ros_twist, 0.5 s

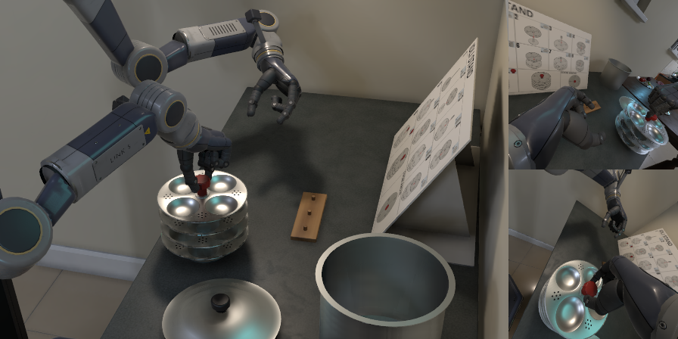R 395 51 153, 0 0 -100, 34 94 0, 15, tips 15 26 124, 15 66 125, 7 45 63, -10 43 56, -22 41 51. L 470 285 163, -27 -82 -50, -95 31 0, 33, tips 15 -14 124, 15 -80 125, 7 -44 74, -10 -40 66, -21 -39 60. Base. Camera 719 -976 884, -18 81 -55, 98 20 -3

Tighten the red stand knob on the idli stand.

right_twist: {linear: {x: 0.002, y: -0.002, z: 0.000}, angular: {x: 0.01, y: 0.00, z: -1.94}}
right_gripper: {position: 0.000}
right_thumb: {thumb_x: 0.000, thumb_y: 0.000, thumb_z: 0.000}
right_index: {index_x: 0.000, index_y: 0.000, index_z: 0.000}
right_middle: {middle_x: 0.000, middle_y: 0.000, middle_z: 0.000}
right_ring: {ring_x: 0.000, ring_y: 0.000, ring_z: 0.000}
right_little: {little_x: 0.000, little_y: 0.000, little_z: 0.000}
left_twist: {linear: {x: 0.000, y: 0.000, z: 0.000}, angular: {x: 0.00, y: 0.00, z: 0.00}}
left_gripper: {position: 0.034}
left_thumb: {thumb_x: 0.000, thumb_y: 0.000, thumb_z: 0.000}
left_index: {index_x: 0.000, index_y: 0.000, index_z: 0.000}
left_middle: {middle_x: 0.000, middle_y: 0.000, middle_z: 0.000}
left_ring: {ring_x: 0.000, ring_y: 0.000, ring_z: 0.000}
left_little: {little_x: 0.000, little_y: 0.000, little_z: 0.000}
cmd_vel: {linear: {x: 0.000, y: 0.000}, angular: {z: 0.000}}
